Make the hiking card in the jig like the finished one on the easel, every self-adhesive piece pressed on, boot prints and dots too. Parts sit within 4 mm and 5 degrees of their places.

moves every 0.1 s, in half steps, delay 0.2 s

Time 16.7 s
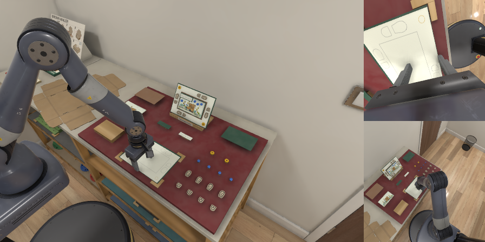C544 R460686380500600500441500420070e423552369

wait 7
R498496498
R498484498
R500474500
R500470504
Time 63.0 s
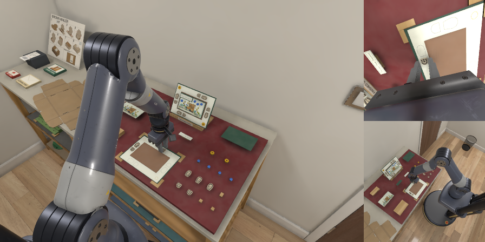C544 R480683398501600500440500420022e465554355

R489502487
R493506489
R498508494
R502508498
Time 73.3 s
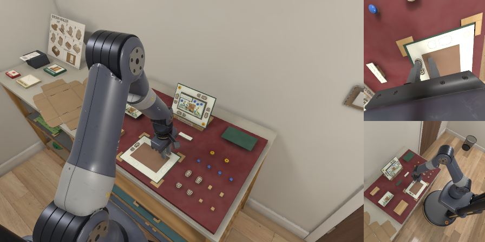C544 R484684390500600500441501420023e468552352

hold
hold
R500494498
R500482498
R502474494498504500500
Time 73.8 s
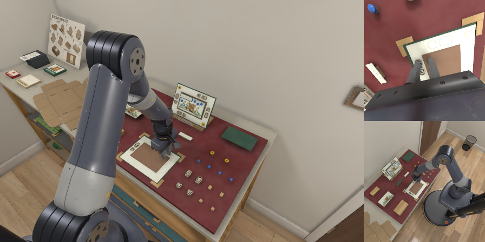C544 R484685390501600501441501420023e468552352

R507474484500514500500
R521478457500542500500
R537482428500570502508
R551486407502590500500
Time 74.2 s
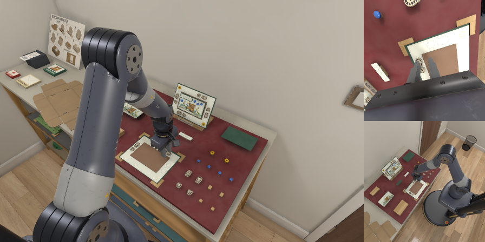C544 R484680389501600500437501423023e467549349

R555490396500602500500
R558494392500606500500
R558498394500606500500
R551502403500596500500
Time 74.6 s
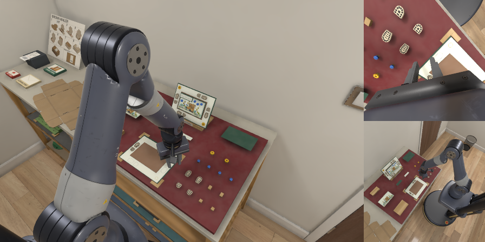C544 R494678371500600501403500476031e473543338

R544508415498582500500
R528512444498552500500
R512516475498522498500
R504510494500506498500
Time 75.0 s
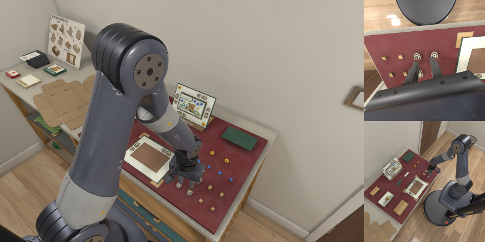C544 R506678349500600501412500548031e482541327

hold
hold
hold
hold
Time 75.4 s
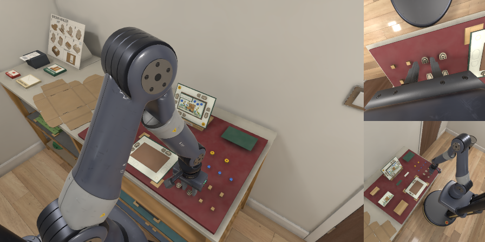C544 R507680346500600501417500556031e484542327

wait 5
R498500500
hold
hold
R500500498
R500502498
R500508500498504500500
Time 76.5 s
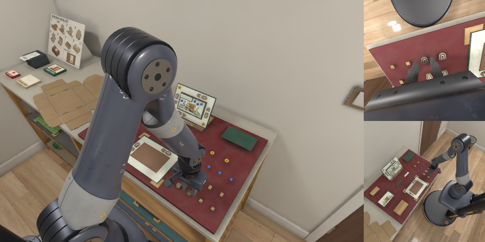C544 R507680346501600501417500556031e484542327

R500516500498508500500
R500516500
R500512500
hold
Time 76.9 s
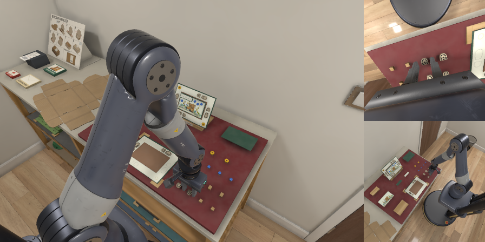C544 R507683346500600500419501559031e486544329

R500504498
hold
hold
R498500500500500500483
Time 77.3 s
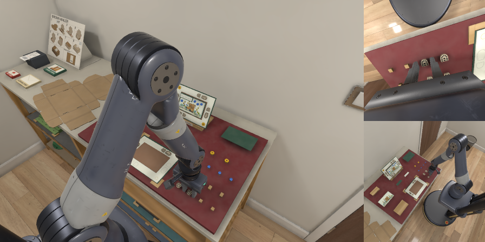C544 R507685346501600500419501559031e487545330

hold
hold
hold
hold
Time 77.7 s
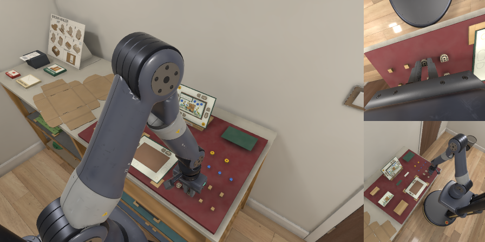C544 R507685346501600500419501559017e487545330

R500498498500500500495
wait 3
R500490500
R498480500500496500500
R494476506500478500500
R489478515500456500500
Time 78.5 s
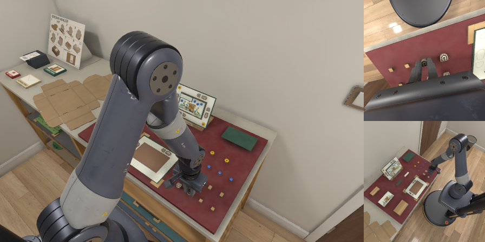C544 R507683347501600499419501559017e487545329

R484484525500430500500
R480490531500410502500
R478494535500404502500
R478496535502402500500
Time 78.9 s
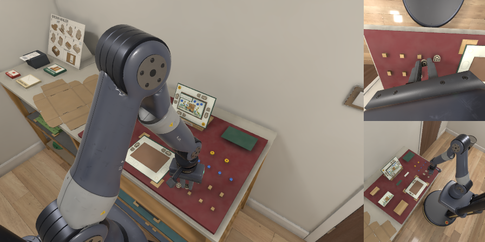C544 R504679351501600499402501521017e482542329

R480498535502402500500
R480498535500402500500
R478498535500400500500
R478498533500402500500
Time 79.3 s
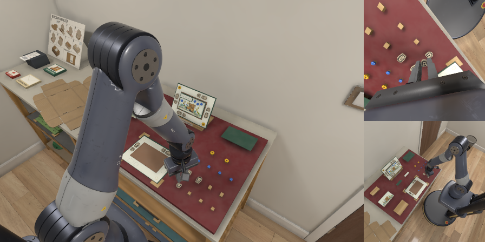C544 R500678359501600500414500448017e478542333

R478500533500402500500
R478500535500402500500
R478500535500402502500
R478498535500402500500
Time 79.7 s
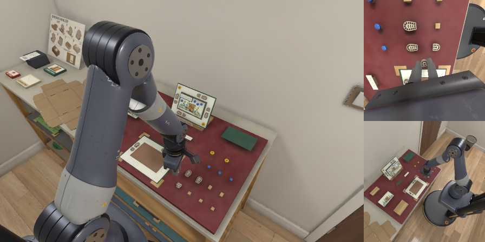C544 R495678366501600500474500403017e474543337

R478498535500400500500
R478500533500402500500
R482506529500414500500
R484512523500430500500
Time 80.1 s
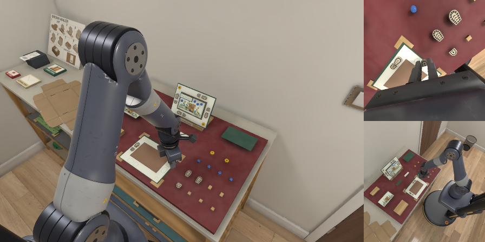C544 R490678375501600500547500412017e471544341

R491518513500458500500
R498518504500484500500
R500510500500496500500
R500502498
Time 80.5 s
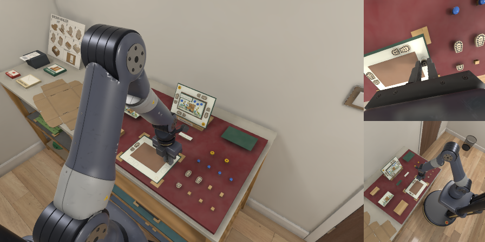C544 R487682379501600500580499440017e470547345

hold
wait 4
R500504498502500500500
R498510498
R498510498
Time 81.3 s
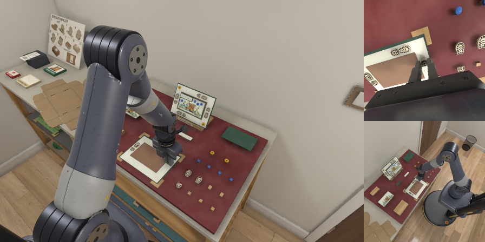C544 R487682379501600500580499440017e470548346

R500508498
R500506498
R500504498
hold
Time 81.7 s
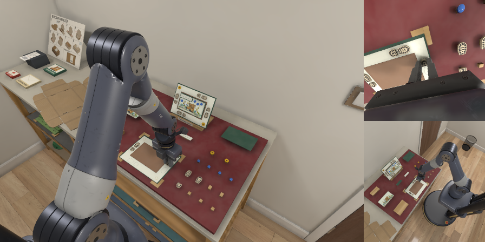C544 R487685379501600500580500440017e471549347

R500500498500500500510
R500498498500500500506
hold
hold
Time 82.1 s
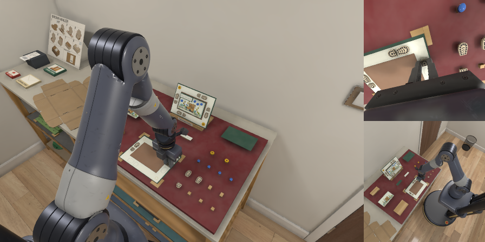C544 R487685379501600500580500440022e471549348

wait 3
R500494498
R502488498
R506488494
R513492491
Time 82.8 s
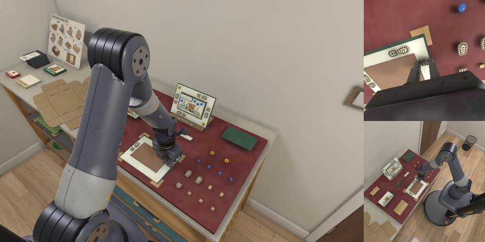C544 R487685379501600500580500440023e471549348

R515498489
R515504489
R509508493
R502508496
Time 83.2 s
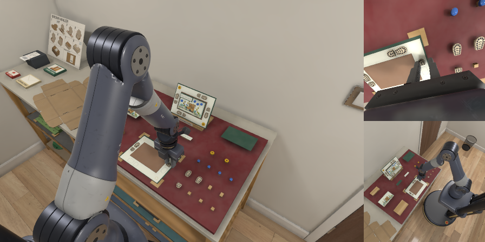C544 R489683377501600500580500440023e472548346

R500508498
R500506498
R500506498
hold
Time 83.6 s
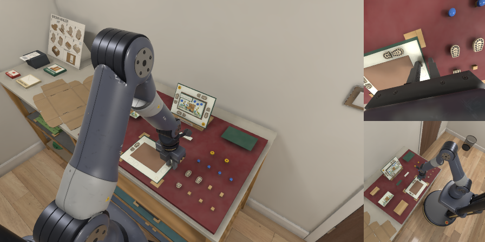C544 R490685377500600500580500440023e473549346

hold
R500494498
R500484498
R502478496
R509478493
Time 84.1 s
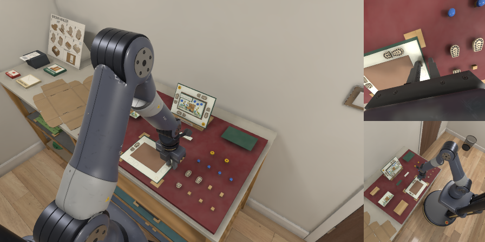C544 R490684377500600500580500440023e473549346

R532478478
R557480462500500500509
R578486447
R588494442500502500500
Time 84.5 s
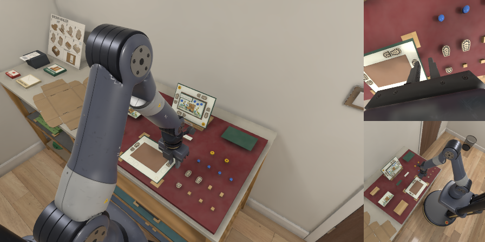C544 R495679373500600500580500440024e473546342

R584500446
R567504457
R540510475
R517514487
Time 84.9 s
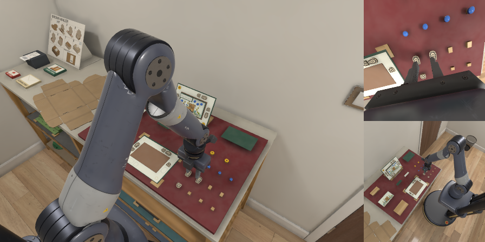C544 R513678362500600501580501440032e483545334

R504508496
hold
hold
hold
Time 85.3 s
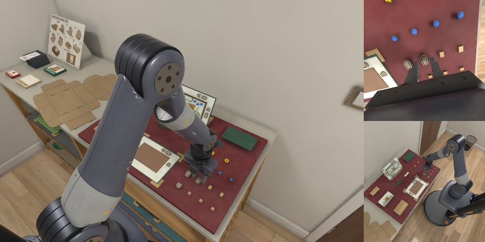C544 R517681359500600500580500440032e487547333

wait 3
R500508498
R500516498500498502500
R500516500
R500512500
R500506498
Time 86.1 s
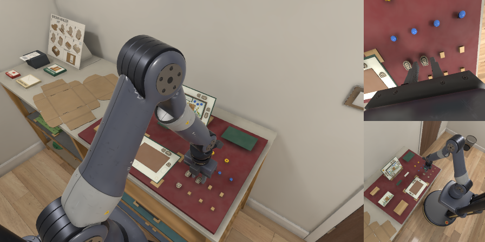C544 R517682359500600500580500440032e488548334

R500504498
hold
hold
R500500498500500498483
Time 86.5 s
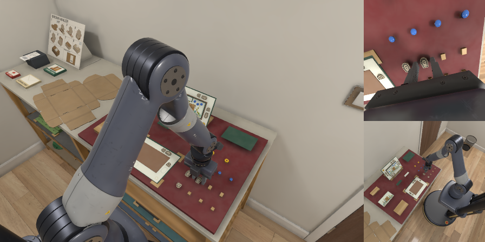C544 R517684359499600500580501440032e490550334

hold
R498498498
hold
hold
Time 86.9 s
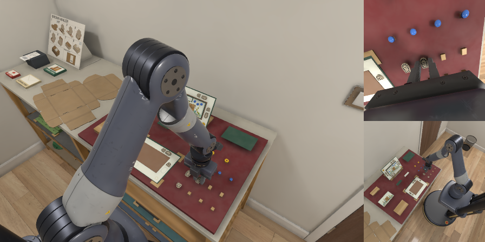C544 R517685359500600500580500440018e490550335

R500500500500500502495
hold
hold
hold
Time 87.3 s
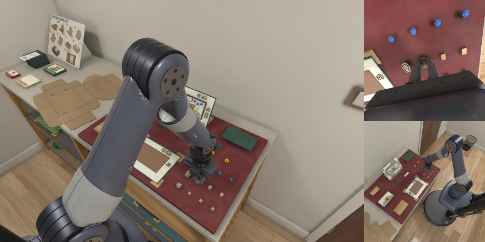C544 R517685359500600500580500440018e490550335

R498488498
R498480498500496498500
R492476501500478498500
R481476507500454500500
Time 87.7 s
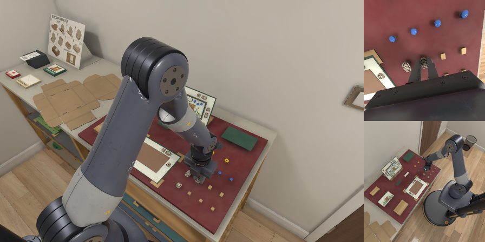C544 R517683359500600500581500441018e489549334

R471482510500428500500
R465490512500410500500
R461496513500404500500
R461496513500402500500
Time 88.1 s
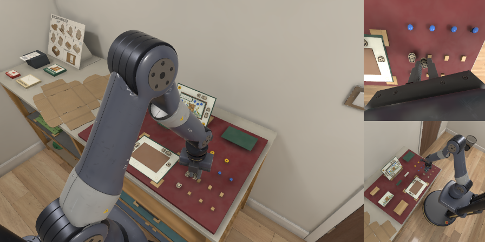C544 R512679361500600500598500479018e485546333

R461496511500400500500
R463498513500400500500
R463498513500400500500
R461498511500402500500
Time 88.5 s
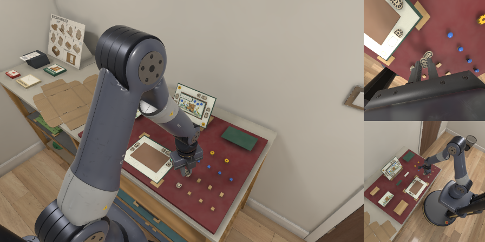C544 R504678364500600500586500552018e480544335

R461500511500402500500
R463500513500402500500
R463498513500400500500
R463498511500400500500
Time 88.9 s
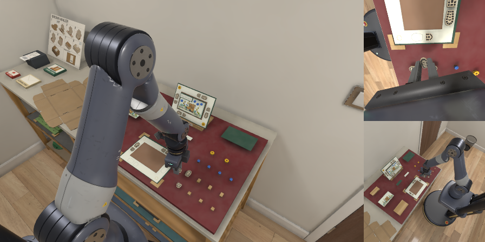C544 R495678367501600500527500596018e475543337

R463500511500402500500
R463500513500404500500
R467506512500414502500
R475512508500430502500
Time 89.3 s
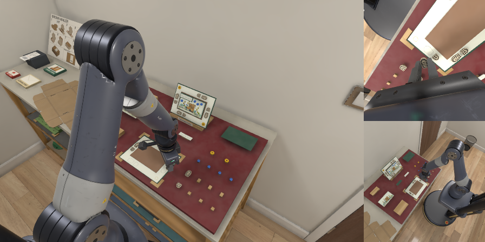C544 R487678371501600500453500588018e470543340

R486516505502458500500
R494518502502484500500
R498512498500496500500
R500504498
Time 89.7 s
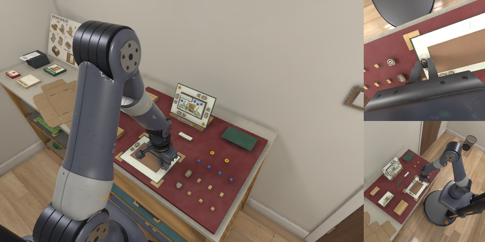C544 R482681373500600500420500560018e468544343

hold
R500498498500500500500
hold
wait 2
R500504498
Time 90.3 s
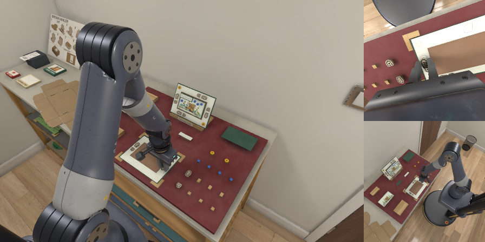C544 R482682372500600500420500560018e468545344

R500510500
R500512500498500502500
R500510498
R500506498
hold
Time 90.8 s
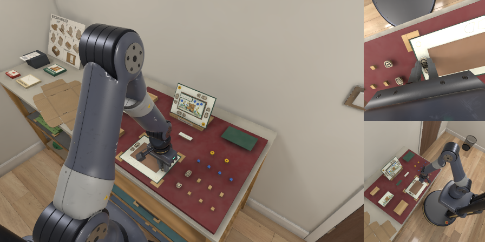C544 R482684373500600499420500560018e469547346

hold
R500500498502500500510
R500500498502500500506
hold
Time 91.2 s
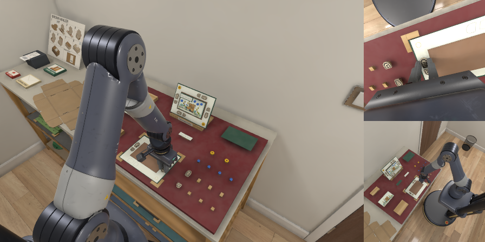C544 R482685373499600499420500560018e469547346

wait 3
R500494500
R502488498
R506488494
R511492489
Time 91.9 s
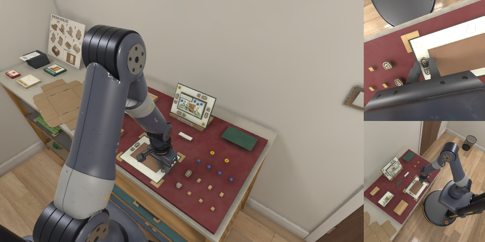C544 R482685373499600500420500560024e469547346

R515498487
R515504489
R509506493
R502508496
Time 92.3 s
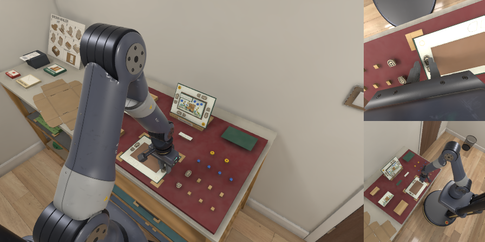C544 R484683371499600500420500560024e470546344

R500508498
R500506498
R500506498
hold
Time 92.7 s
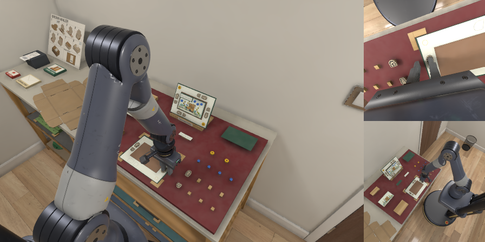C544 R485685370499600500420500560024e472547345

hold
R500494498
R500484498
R500476498498504498500
R502474496500514498500
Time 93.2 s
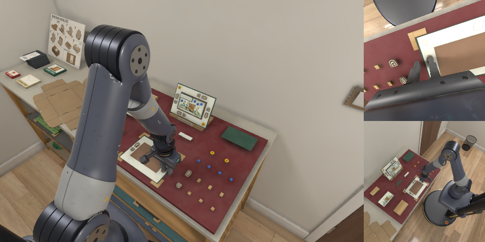C544 R485684370499600500420499560024e471547344

R505478492500540500500
R509484487500568500507
R513488483500590500500
R514492479500600500500
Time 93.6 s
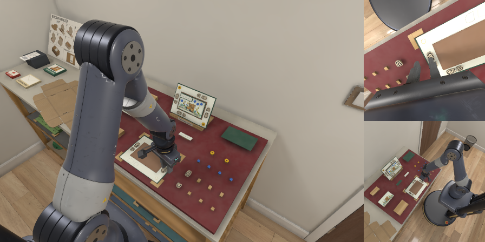C544 R486679369500600499435500576024e470543340

R514496479500602500500
R514496479500604500500
R514496479500606500500
R513498481500606498500
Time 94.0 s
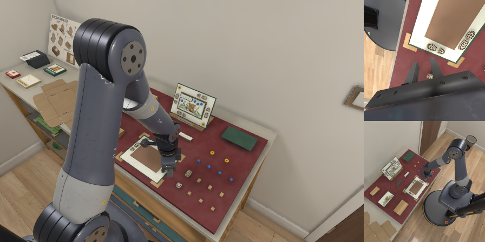C544 R489678365500600500504500600031e471542337

R513500481500606498500
R514500479500606500500
R514500479500606500500
R514500479500606500500
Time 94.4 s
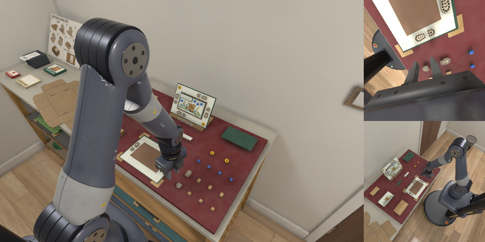C544 R492678361500600500575500566031e473541335

R513498481500604500500
R513500481500604500500
R513504481500596500500
R511506483500582500500
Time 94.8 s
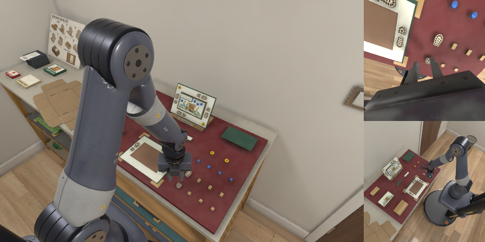C544 R495677357500600500600500491031e475540332

R507512488500552500500
R502514496500522500500
R500510498
hold
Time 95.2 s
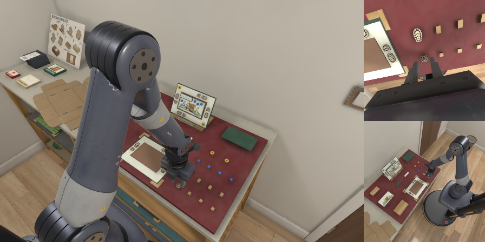C544 R497680354500600500583500444031e478541332

hold
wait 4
R500508500502504500500
R500516500502506500500
R500516500
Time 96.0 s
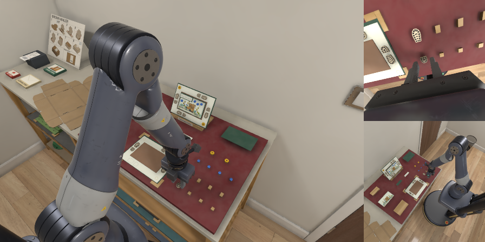C544 R497681354500600500582500443031e478542333

R502510500
R500506498
R500504498
hold
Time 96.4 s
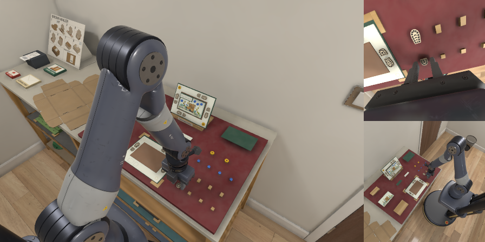C544 R497684354500600500581500441031e480544335

hold
R500500498500500500483
hold
hold
